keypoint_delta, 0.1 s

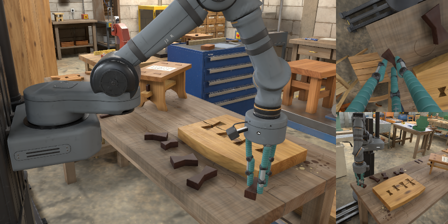R 241 473 720, 0 100 1, -84 0 55, 29. Base. Camera 534, 0 35 94, 100 0 0

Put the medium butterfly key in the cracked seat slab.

R508472549488500502508500495 B500500500
